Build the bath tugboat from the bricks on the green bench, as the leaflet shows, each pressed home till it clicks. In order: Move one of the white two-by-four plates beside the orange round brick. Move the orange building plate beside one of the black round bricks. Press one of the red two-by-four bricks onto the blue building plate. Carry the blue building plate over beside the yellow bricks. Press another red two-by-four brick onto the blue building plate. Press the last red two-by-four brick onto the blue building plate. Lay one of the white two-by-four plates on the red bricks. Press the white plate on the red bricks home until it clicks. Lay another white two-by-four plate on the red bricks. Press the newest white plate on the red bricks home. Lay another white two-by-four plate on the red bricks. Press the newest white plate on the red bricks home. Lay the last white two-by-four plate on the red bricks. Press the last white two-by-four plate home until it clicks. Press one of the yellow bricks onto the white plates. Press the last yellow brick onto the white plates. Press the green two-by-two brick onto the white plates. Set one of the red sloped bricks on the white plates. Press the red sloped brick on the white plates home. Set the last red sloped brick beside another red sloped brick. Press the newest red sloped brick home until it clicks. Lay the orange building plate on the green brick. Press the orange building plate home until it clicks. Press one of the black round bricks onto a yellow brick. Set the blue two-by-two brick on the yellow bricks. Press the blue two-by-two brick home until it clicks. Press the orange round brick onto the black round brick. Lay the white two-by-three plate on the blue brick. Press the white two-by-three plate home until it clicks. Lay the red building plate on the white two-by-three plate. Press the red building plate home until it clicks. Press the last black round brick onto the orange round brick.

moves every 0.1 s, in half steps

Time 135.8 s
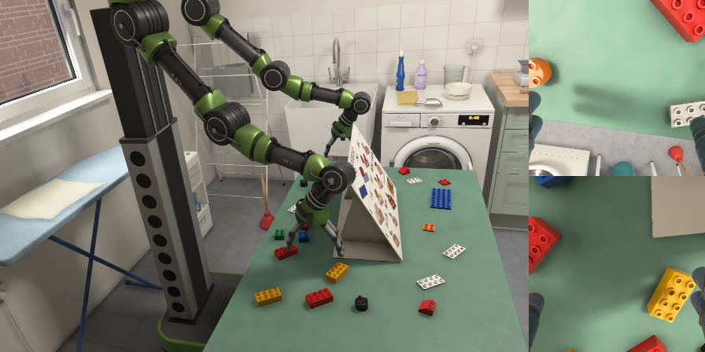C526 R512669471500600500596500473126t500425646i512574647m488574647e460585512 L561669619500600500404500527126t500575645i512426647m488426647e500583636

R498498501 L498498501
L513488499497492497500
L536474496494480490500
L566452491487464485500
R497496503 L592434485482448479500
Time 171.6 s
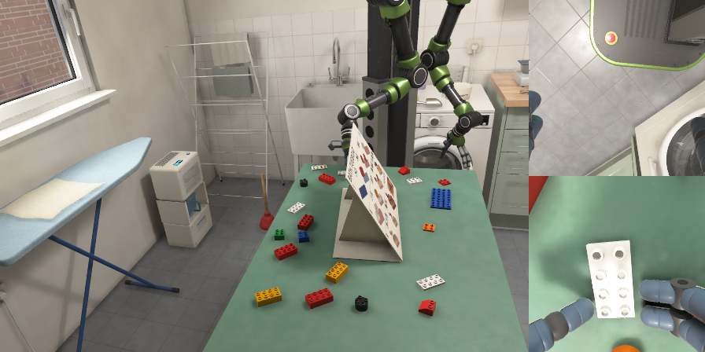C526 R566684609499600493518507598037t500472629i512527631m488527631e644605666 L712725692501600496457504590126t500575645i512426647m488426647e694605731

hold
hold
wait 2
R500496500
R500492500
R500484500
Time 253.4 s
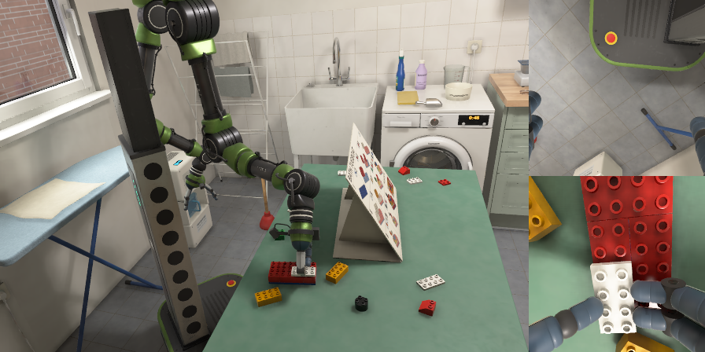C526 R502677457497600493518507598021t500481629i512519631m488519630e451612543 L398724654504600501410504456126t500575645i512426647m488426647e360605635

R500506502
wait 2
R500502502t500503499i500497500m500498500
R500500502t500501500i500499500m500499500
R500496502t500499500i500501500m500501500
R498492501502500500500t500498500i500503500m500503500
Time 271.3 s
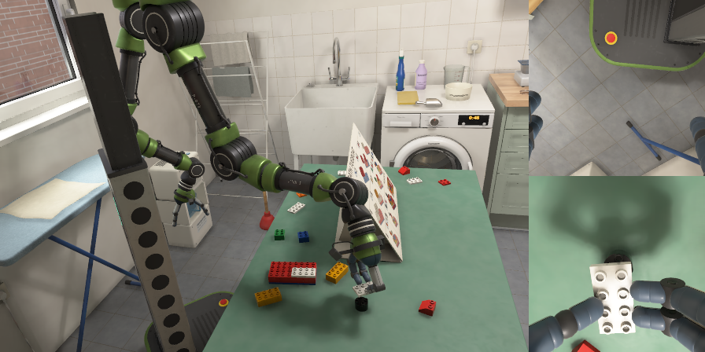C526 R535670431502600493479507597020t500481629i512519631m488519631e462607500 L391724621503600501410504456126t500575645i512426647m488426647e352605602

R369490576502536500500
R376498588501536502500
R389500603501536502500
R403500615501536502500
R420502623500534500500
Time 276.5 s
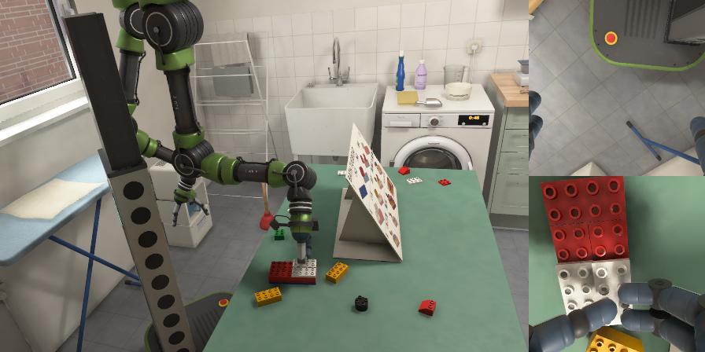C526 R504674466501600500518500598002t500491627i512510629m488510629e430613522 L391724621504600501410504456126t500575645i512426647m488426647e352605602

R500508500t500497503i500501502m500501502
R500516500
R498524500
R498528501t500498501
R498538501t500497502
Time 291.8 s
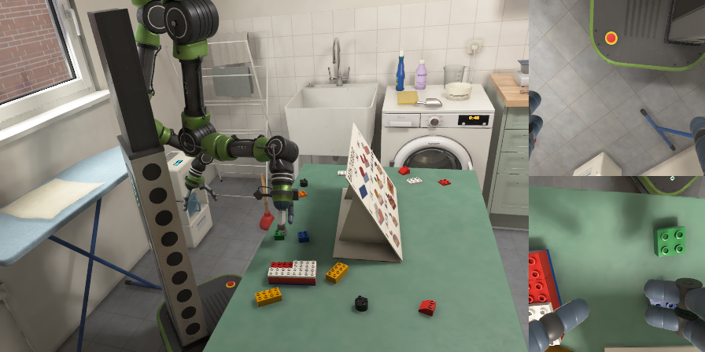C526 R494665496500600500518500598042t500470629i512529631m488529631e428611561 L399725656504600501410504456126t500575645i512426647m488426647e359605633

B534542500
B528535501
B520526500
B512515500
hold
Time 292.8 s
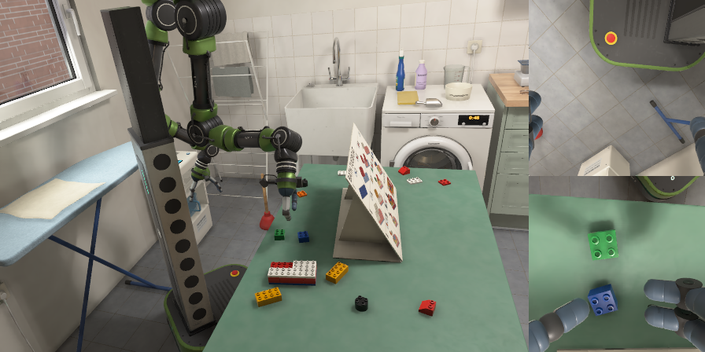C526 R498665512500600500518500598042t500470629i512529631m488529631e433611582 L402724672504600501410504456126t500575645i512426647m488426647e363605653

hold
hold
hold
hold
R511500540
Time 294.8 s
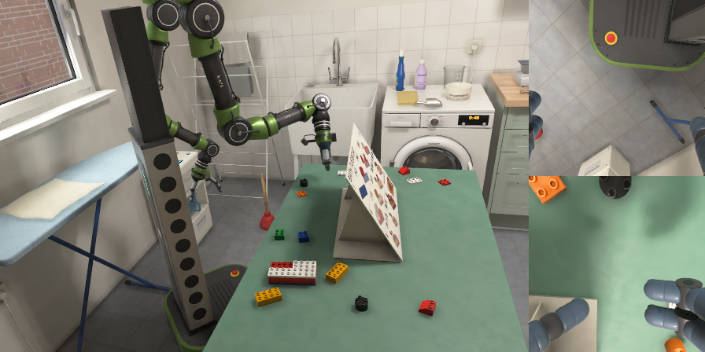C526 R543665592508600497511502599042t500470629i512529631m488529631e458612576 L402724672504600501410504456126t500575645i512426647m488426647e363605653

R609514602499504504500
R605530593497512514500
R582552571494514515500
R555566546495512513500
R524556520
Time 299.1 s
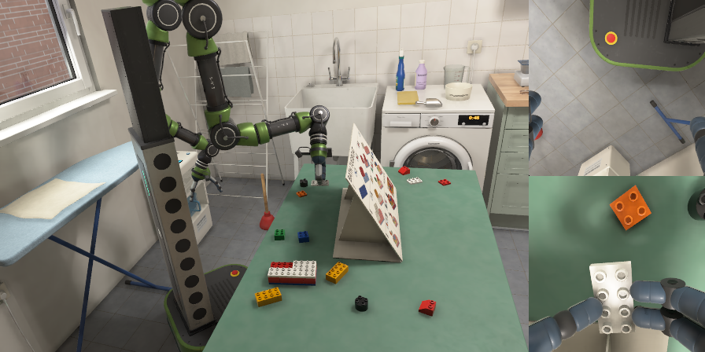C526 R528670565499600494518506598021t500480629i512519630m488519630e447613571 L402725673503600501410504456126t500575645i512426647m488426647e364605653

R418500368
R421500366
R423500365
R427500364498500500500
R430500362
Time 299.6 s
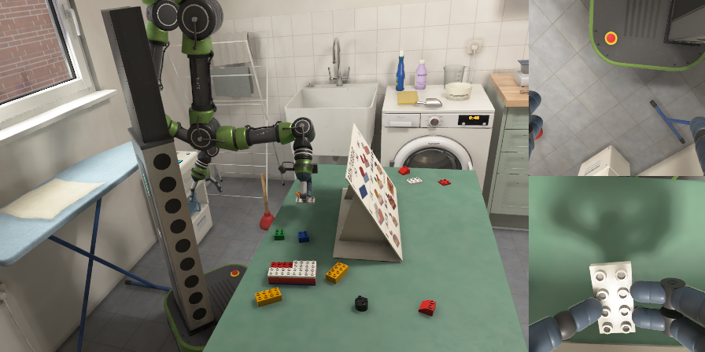C526 R512670537498600495518506598021t500480629i512519630m488519630e432612574 L402724672504600501410504456126t500575645i512426647m488426647e364605653

R434500361
R437500358
R440500356
R442500355
R446500354
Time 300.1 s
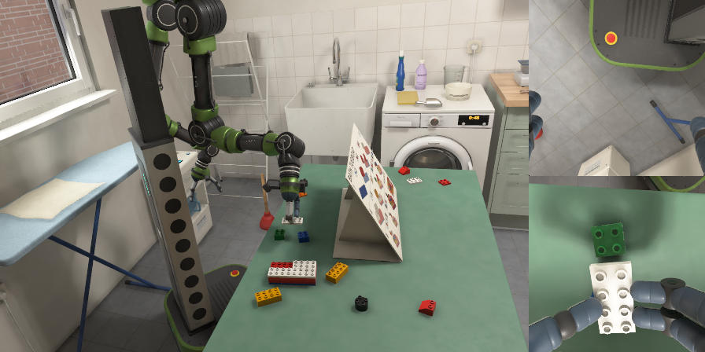C526 R498670507499600495518505598021t500480629i512519630m488519630e435612580 L402725672504600501410504456126t500575645i512426647m488426647e364605653

R449500352
R453500351498502500500
R457502352
R463510368
R474528401
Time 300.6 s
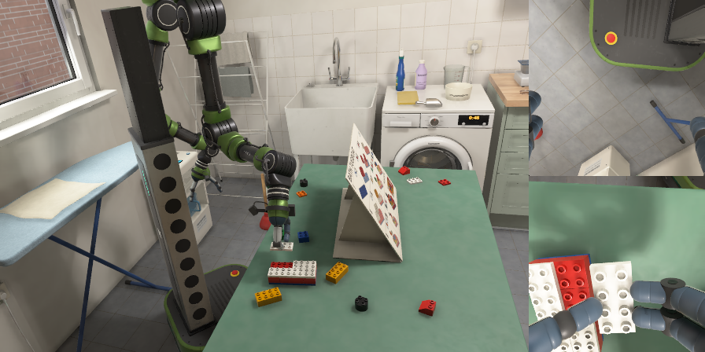C526 R489671477499600495519505598021t500480629i512519630m488519630e447613570 L402724672504600501410504456126t500575645i512426647m488426647e364605653

R483538441
R494530474
hold
hold
hold
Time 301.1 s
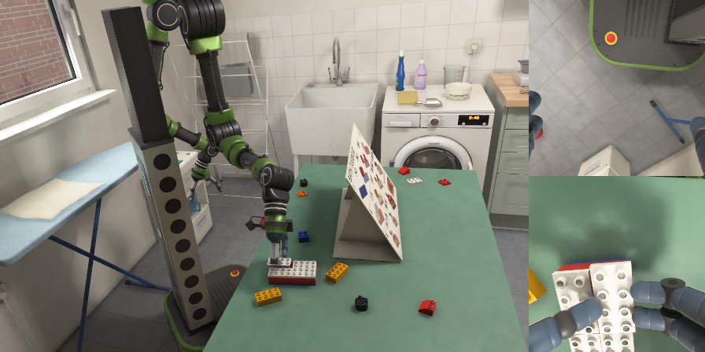C526 R487676469499600494519506598021t500480629i512519630m488519630e450613565 L402724672504600501410504456126t500575645i512426647m488426647e364605653

hold
hold
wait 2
R505500497502498500500
R510500494
R510502492502498500500
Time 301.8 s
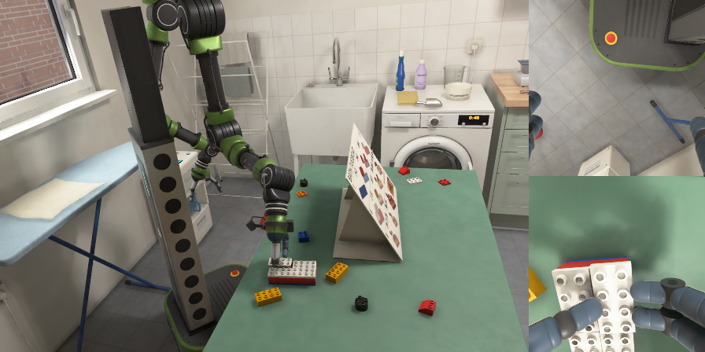C526 R487676468499600495519506598021t500480629i512519630m488519630e450613564 L402724672504600501410504456126t500575645i512426647m488426647e364605653

hold
R500504498
R500504502
R500506502
R500506502
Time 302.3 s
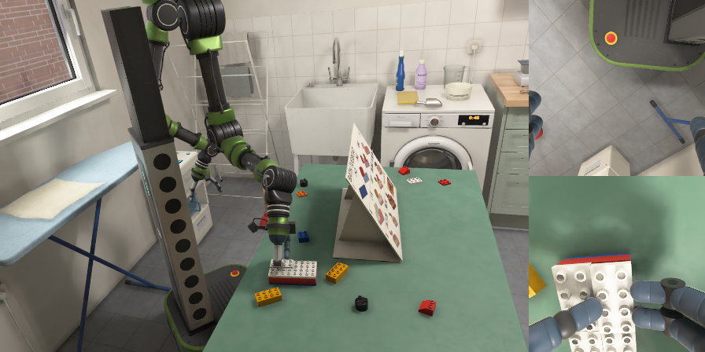C526 R488677468498600495518505598021t500480629i512519630m488519630e451612563 L402724672504600501410504456126t500575645i512426647m488426647e364605653

hold
hold
R498502501t500503499
R498500501t500501500i500499500m500499500
R500496502t500499500i500501500m500501500
R500492502502500499500t500498500i500502500m500502500
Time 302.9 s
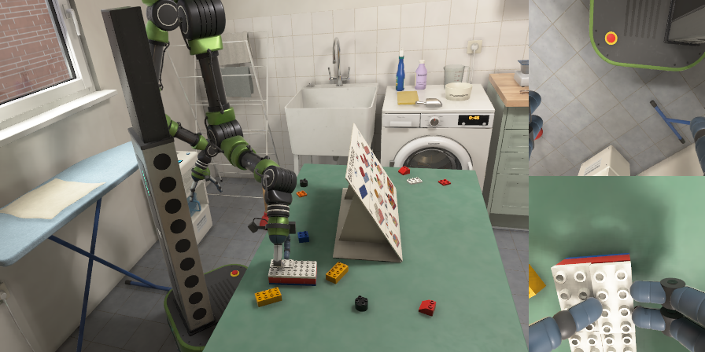C526 R488677468498600495518505598021t500480629i512519630m488519630e451612563 L402724672504600501410504456126t500575645i512426647m488426647e364605653

R500484502507500497500t500497500i500504500m500504500
R500480500511500496500
R500482500t500498500
R500490500
Rt500499501i500501500m500501500
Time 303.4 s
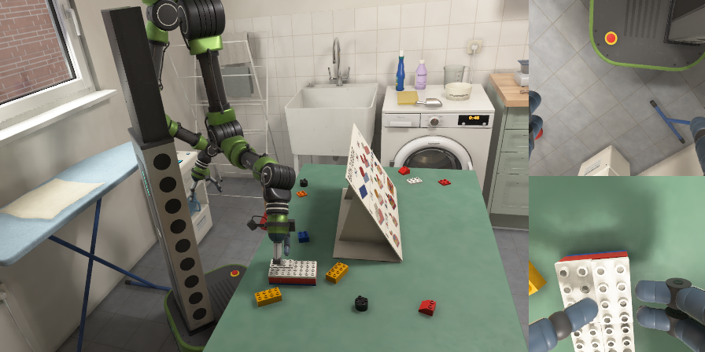C526 R488674468500600500518500598028t500477629i512522630m488522630e452612561 L402724672504600501410504456126t500575645i512426647m488426647e364605653

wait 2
Rt500508500i500492500m500492500
Rt500504500i500498500m500499500
Rt500507496i500495498m500495498
Rt500505500i500495500m500495500
Rm500496501
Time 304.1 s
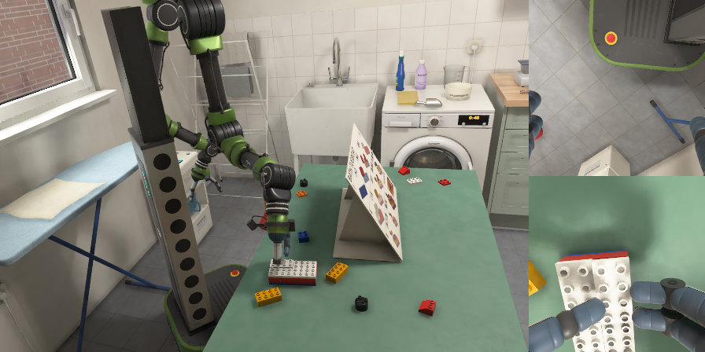C526 R488674468500600500518500598017t500484628i512517630m488518630e452612561 L402724672504600501410504456126t500575645i512426647m488426647e364605653

Rm500496501
Rt500503500i500495500m500495500
Rt500505497i500496498m500496498
Rt500511493i500492496m500492496
Rt500502500i500499500m500499500
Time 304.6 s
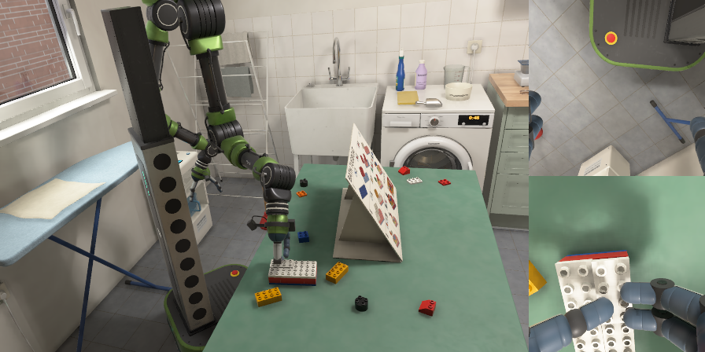C526 R488674468500600500518500598003t500491627i512510629m488511629e452612561 L402724672504600501410504456126t500575645i512426647m488426647e364605653

R500502502t500503499i500497499m500497499
R500510502t500495504i500502502m500502502
R500520502t500496503i500502502
R500526502
R500530500m500501501
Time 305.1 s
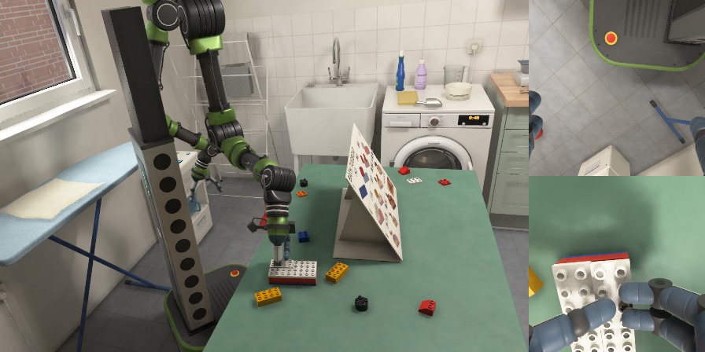C526 R488676468500600500518500598002t500491627i512510630m488510630e452612561 L402724672504600501410504456126t500575645i512426647m488426647e364605653

R500540502t500497502
R500542502t500496503
R500538500t500495504i500502503
R500530500t500494505m500502504
R498518500t500497503i500503503m500503503
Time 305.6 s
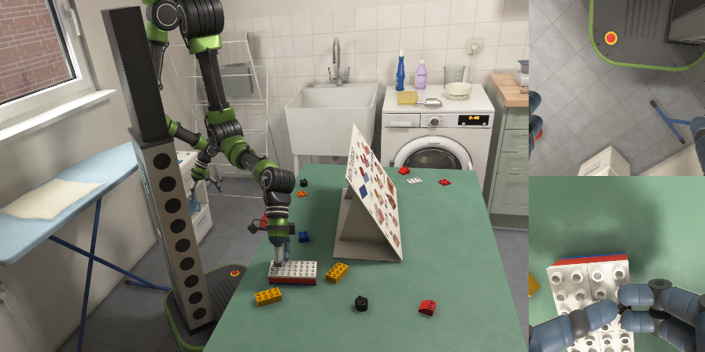C526 R488677468501600499518501598000t500492626i512509627m488509627e452612561 L402725673504600501411504456126t500575645i512426647m488426647e364605654

R498506500t500499501i500501502m500501502
R498492500t500501501i500500502m500500502
R498476500
R498456500
R500450502t500496503i500501502m500501502
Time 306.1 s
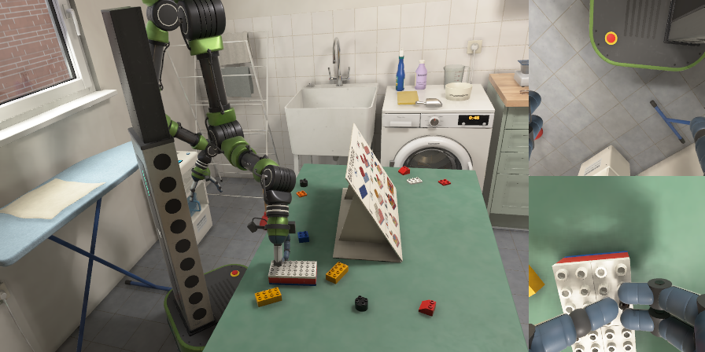C526 R488674467500600500518500598000t500492627i512509629m488509629e452612561 L403724672503600501410504456126t500575645i512426647m488426647e363605653

R499464504
Rt500496502
Rm500501500
hold
hold
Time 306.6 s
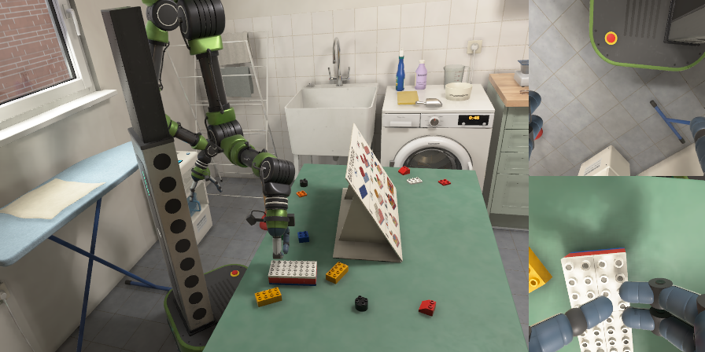C526 R488670468500600500518500598005t500488630i512510631m488511631e452612562 L402724672504600501410504456126t500575645i512426647m488426647e363605653

hold
R493480488500516500500t500493500i500508500m500507500
R486466474500536500500t500484500i500516500m500516500
R479466452500562500500t500477504i500522504m500522504
R472482438500582500500t500474514i500527515m500527515
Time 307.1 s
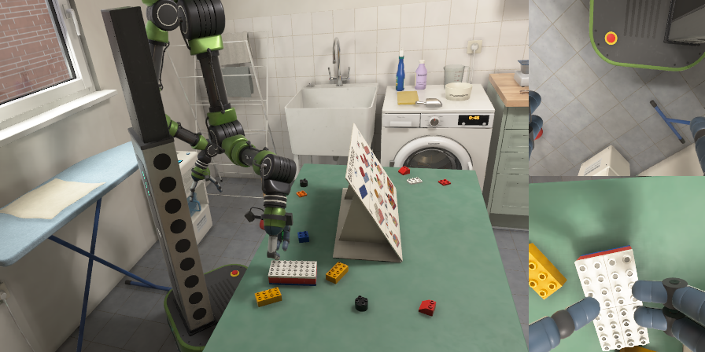C526 R487666464500600500534500594032t500474631i512524632m488524632e454612557 L402724672504600501410504456126t500575645i512426647m488426647e364605653

R466494426500594500500t500479515i500519514m500518514
R465498422500600502500
R465504422500600502500i500506504m500505504
R466510426500596502500i500503502m500504502
R471536442500578502500m500503501
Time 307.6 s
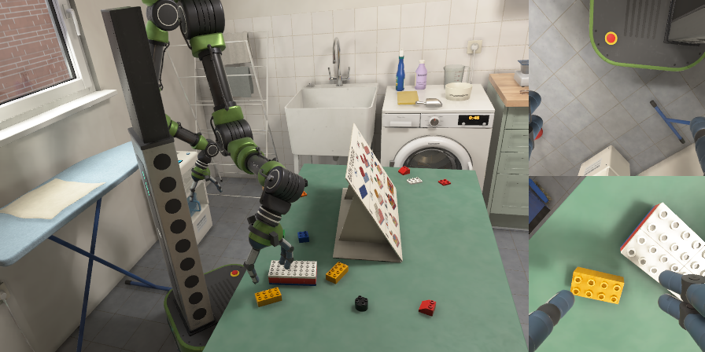C526 R480666448500600500587500549075t500453646i512546647m488545647e461605536 L402724672504600501410504456126t500575645i512426647m488426647e364605653

R479556458500558500500
R488552481500532500500
R494528492
hold
hold
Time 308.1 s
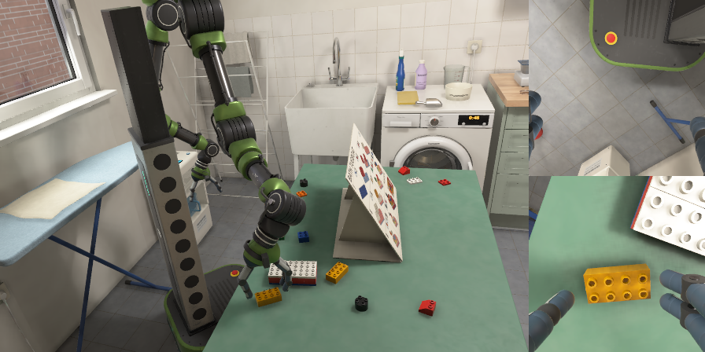C526 R477675442500600500597500525075t500453646i512546647m488546647e464599525 L402724672504600501410504456126t500575645i512426647m488426647e364605653

R500498502
hold
R500508502
R501522502
R501530504500500502500
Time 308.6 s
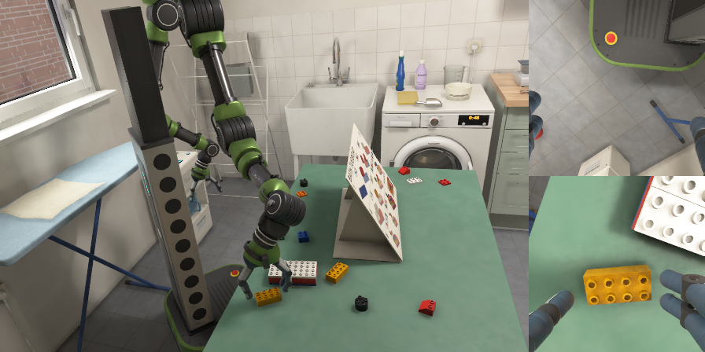C526 R477676442500600500597500525075t500453646i512546647m488546647e464599525 L402724672504600501410504456126t500575645i512426647m488426647e364605653

R501528504
R499520504
hold
hold
hold
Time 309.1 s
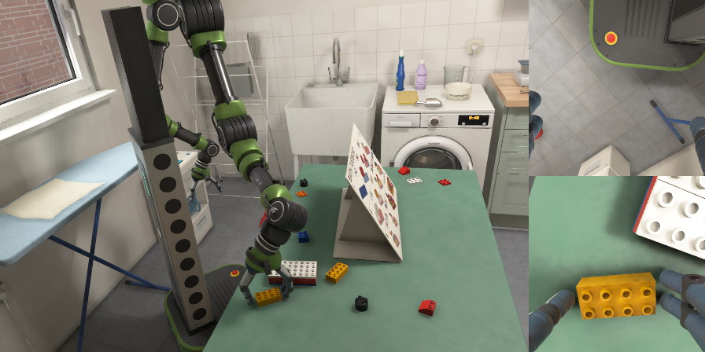C526 R477680443499600500597501525075t500453646i512546647m488546647e465598524 L402724672504600501410504456126t500575645i512426647m488426647e364605653

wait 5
R498498501t500508492i500492492m500492492
Rt500512487i500489487m500488487
Rt500513485i500488485m500488485
Rt500509495i500496498m500496498
Rt500511503i500494505m500494505
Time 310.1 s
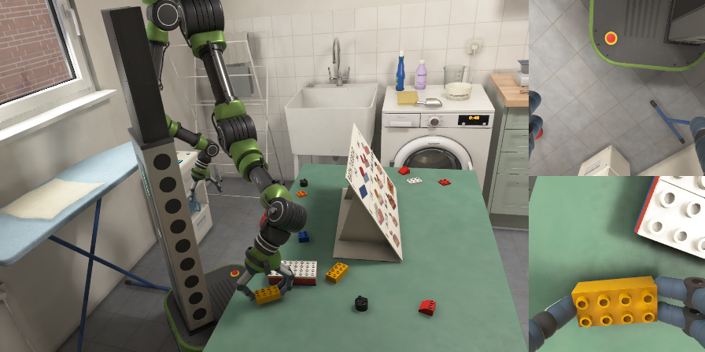C526 R477680443499600500597501525059t500461633i512537635m488537634e465598524 L402724672504600501410504456126t500575645i512426647m488426647e364605653

Rt500520502i500487505m500487505
R501482504t500522499i500481500m500481500
R503454507500496500500t500522495i500479495m500479495
R513428513500480500500t500522492i500479493m500478493
R529416525500454498500m500479493
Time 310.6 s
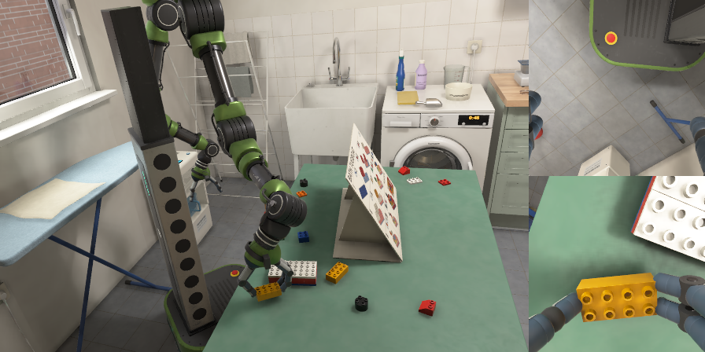C526 R478674443499600500596501528057t500463639i512538641m488538641e464600527 L402724672504600501410504456126t500575645i512426647m488426647e364605653

R544428539500432498500m500480494
R554452548500418498500
R558476551502412500500
R558492551502412500500
R558496549500412498500
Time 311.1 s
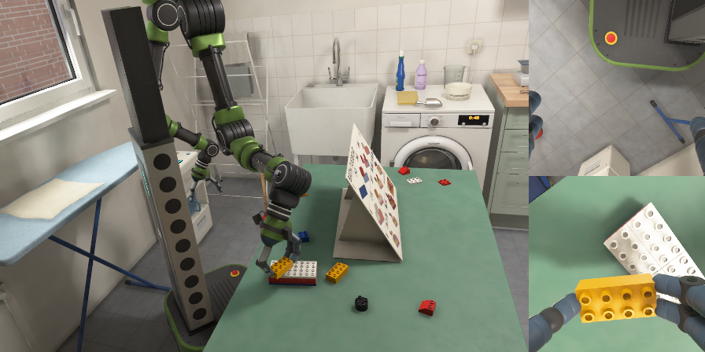C526 R488665452500600501567500575057t500463638i512537640m488537640e461607542 L402724672504600501410504456126t500575645i512426647m488426647e364605653

R558498549501412496500
R551510545501422496500
R537532535500440498500
R523540524500464498500
R512530511500482498500
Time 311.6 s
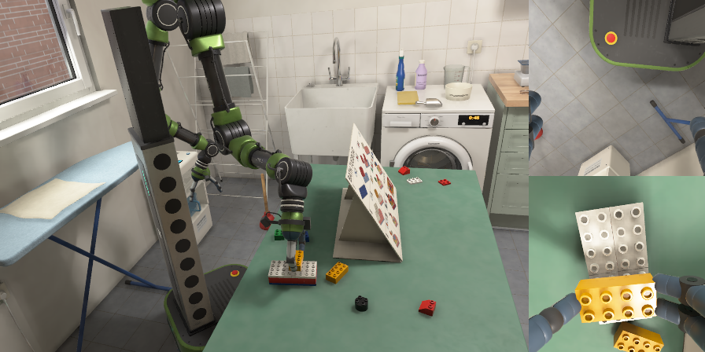C526 R498669461500600502521498598057t500463638i512537640m488537640e458610551 L402724672504600501410504456126t500575645i512426647m488426647e364605653

hold
hold
hold
hold
R498500501498502500500
R498504501497502497500
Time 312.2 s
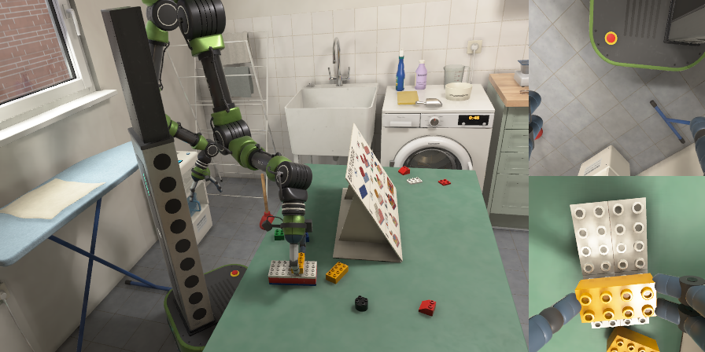C526 R499671461501600502518498598057t500463638i512537640m488537640e458610551 L402724672504600501410504456126t500575645i512426647m488426647e364605653

hold
R498504501
R500504502500500500500
R500506502
R500506502
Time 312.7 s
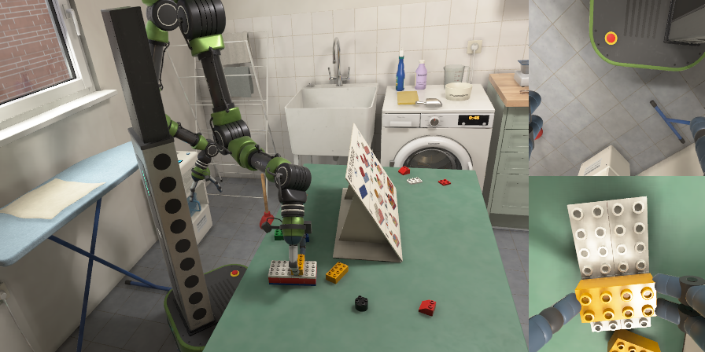C526 R499672461502600501519499598057t500463638i512537640m488537640e458610552 L402724672504600501410504456126t500575645i512426647m488426647e364605653

R500506502
hold
hold
R500516502
R500526502
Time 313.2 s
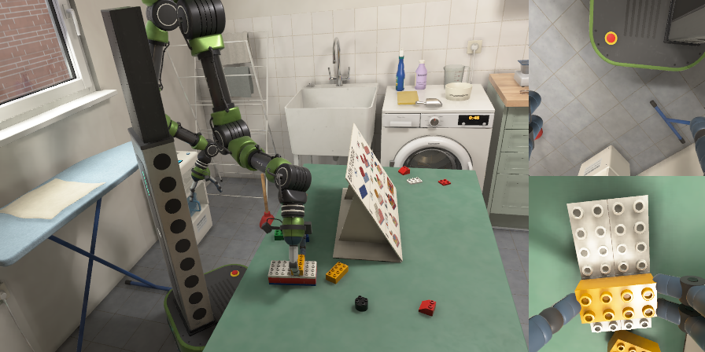C526 R499672461502600501519499598057t500463638i512537639m488537640e458610552 L402725672504600501410504456126t500575645i512426647m488426647e364605653

R500536502
R499544504t500523493i500482496m500481496
R500542502
hold
hold
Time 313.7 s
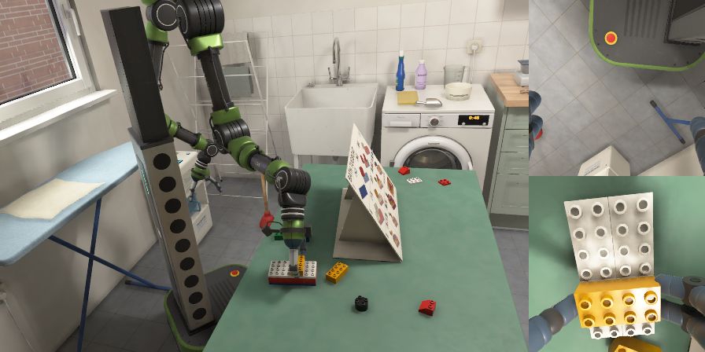C526 R499675461502600500519500598057t500464637i512538638m488538639e458610551 L402725673504600501410504456126t500575645i512426647m488426647e364605654

hold
hold
R499510506t500516496i500485498m500485498
R499494506t500506499i500495500m500495500
R499488504t500500501i500501501m500501501
R500484502t500499503i500502503m500502503
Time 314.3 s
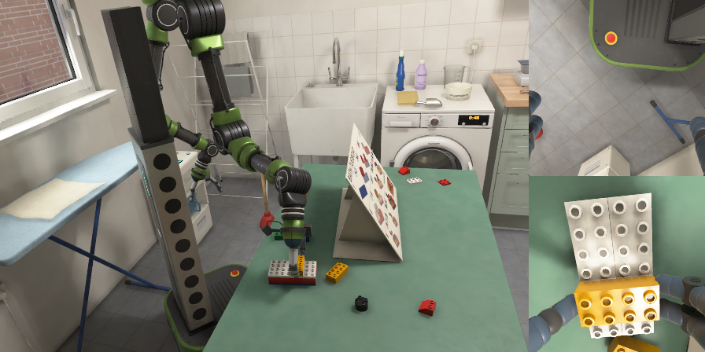C526 R499674461502600501519499598059t500463637i512539639m488539639e458610552 L402724672504600501410504456126t500575645i512426647m488426647e363605653

R500484502t500498506i500502505m500502505
R497484503t500497507i500502506m500503506
R497482503t500493507i500505505m500505505
R498478501t500493504
R500472500t500495501m500502501
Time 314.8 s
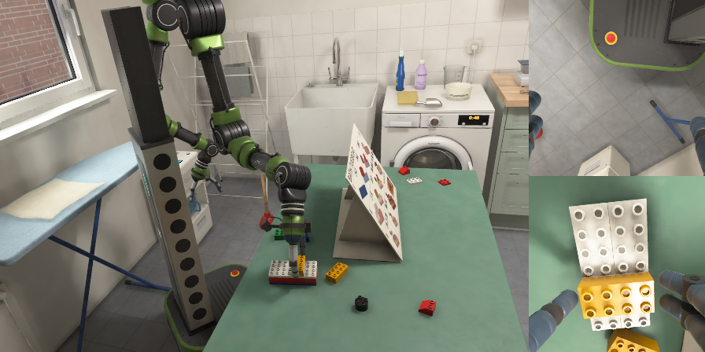C526 R499671461502600501519499598073t500455646i512546646m488546647e458610552 L402724672504600501410504456126t500575645i512426647m488426647e363605653

R500462500500504500500
R503442495500518500500
R507428487500538500500
R513440478500564500500
R518466476501582502500
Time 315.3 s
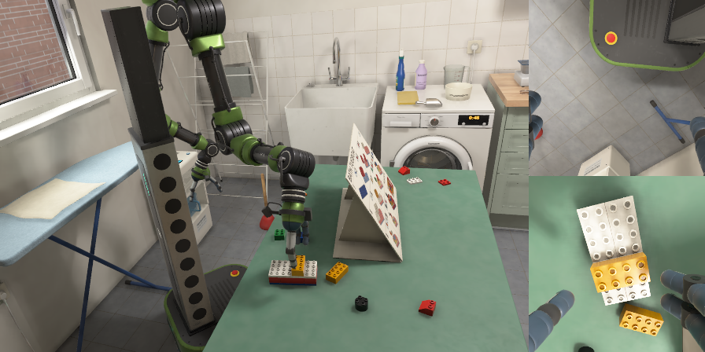C526 R500660459502600500536499593076t500453646i512546647m488546647e460609549 L402724672504600501410504456126t500575645i512426647m488426647e363605653

R521488472501594502500
R523494473501598502500
R521498474501598502500
R522496478502598500500
R521496482502598500500
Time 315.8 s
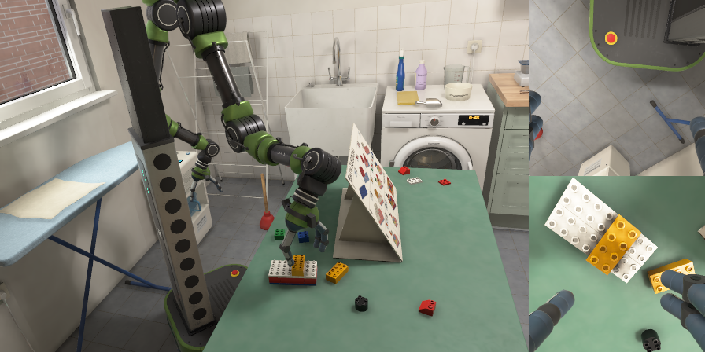C526 R505658453501600501588499547076t500453646i512546647m488546647e472601533 L402724672504600501410504456126t500575645i512426647m488426647e364605653

R522496485499598498500
R521496489490592489500
R520498492479584476500
R519498498469580466500
R516500500467580459500
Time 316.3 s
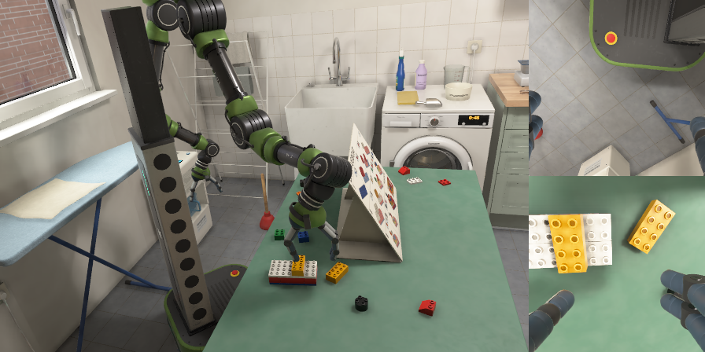C526 R510658450510599488598488484076t500453646i512546647m488546647e475597527 L402724672503600501410504456126t500575645i512426647m488426647e364605653

R516498504473584457500
R518500504482586457500
R517500506491588459500
R519500507501590461500
R517498506508592465500
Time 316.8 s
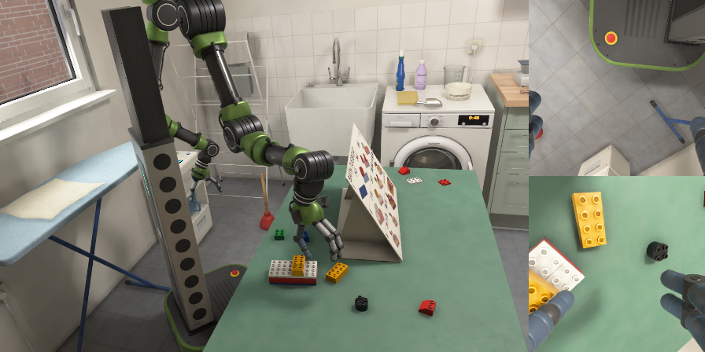C526 R514658451523591464563458434076t500453646i512546647m488546647e469602533 L402724672504600501410504456126t500575645i512426647m488426647e363605653

R519498509516592469500
R518498510524590475500
R520498511533590481500
R520496511544586490500
R522496513550582497500
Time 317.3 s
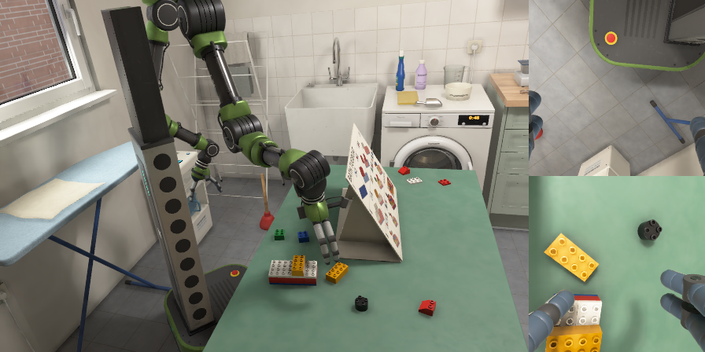C526 R518658452514594468500468405076t500453646i512546647m488546647e469600529 L402724672504600501410504456126t500575645i512426647m488426647e364605653

R523498514558574508500
R524504518559570512500
R526526522545576509500
R524554528526580504500
R516580526508568502500
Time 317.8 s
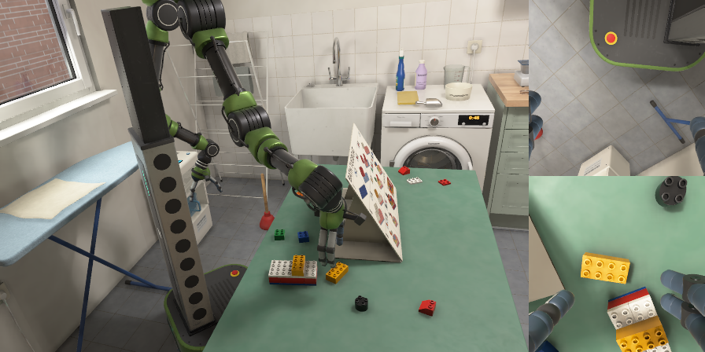C526 R524662457500600499448499415076t500453646i512546647m488546647e475591517 L402724672503600501410504456126t500575645i512426647m488426647e364605653

R509586521500546500500
R504566511
hold
R500510500499502498500
hold
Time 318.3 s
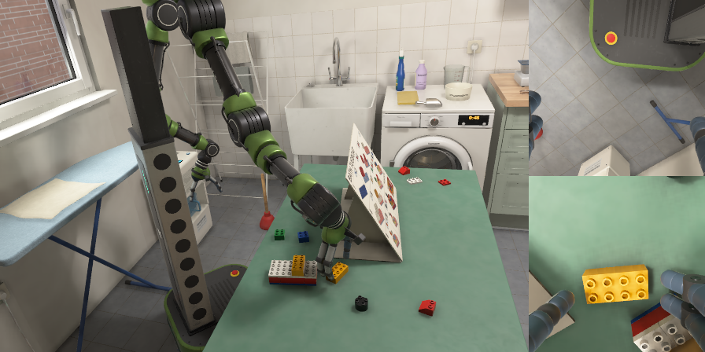C526 R525674459500600500432500427076t500453646i512546647m488546647e475591519 L402724672504600501410504456126t500575645i512426647m488426647e364605653

hold
hold
R499512504
R501526504
R501532504
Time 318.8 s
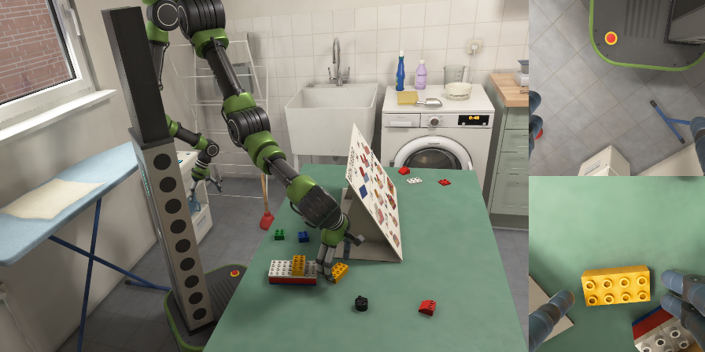C526 R525676459500600500432500427076t500453646i512546647m488546647e475591518 L402724672504600501410504456126t500575645i512426647m488426647e364605653

R501526502
R500516502
hold
hold
hold
Rt500504497i500496497m500496497
